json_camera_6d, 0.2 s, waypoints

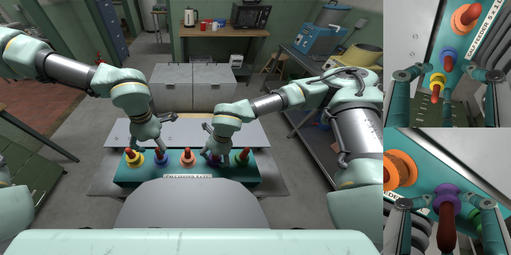R 99 125 539, 0 64 77, 100 -5 4, 48, tips 0 -32 146, 28 16 146, -28 17 146. L -138 67 470, 0 64 77, 78 48 -40, 65, tips 0 40 147, 35 -20 147, -35 -20 146. Base. Head 0 50. Camera 620, 0 -64 -77
{"right": {"position": [0.099, 0.125, 0.539], "rotation": [-0.063, -0.766, 0.639, 0.998, -0.046, 0.043], "gripper": 0.048, "thumb": [0.000, -0.032, 0.146], "index": [0.028, 0.016, 0.146], "middle": [-0.028, 0.017, 0.146]}, "left": {"position": [-0.138, 0.067, 0.470], "rotation": [0.621, -0.605, 0.498, 0.784, 0.477, -0.398], "gripper": 0.065, "thumb": [0.000, 0.040, 0.147], "index": [0.035, -0.020, 0.147], "middle": [-0.035, -0.020, 0.146]}, "base": [0.000, 0.000, 0.000], "head": [0.002, 0.873]}

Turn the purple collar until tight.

{"right": {"position": [0.099, 0.125, 0.539], "rotation": [0.506, -0.662, 0.553, 0.863, 0.391, -0.321], "gripper": 0.034, "thumb": [0.000, -0.016, 0.141], "index": [0.007, 0.005, 0.137], "middle": [-0.006, 0.002, 0.136]}, "left": {"position": [-0.169, 0.062, 0.464], "rotation": [0.050, -0.769, 0.637, 0.999, 0.037, -0.033], "gripper": 0.065, "thumb": [0.000, 0.041, 0.147], "index": [0.035, -0.021, 0.147], "middle": [-0.036, -0.021, 0.146]}, "base": [0.000, 0.000, 0.000], "head": [0.002, 0.872]}
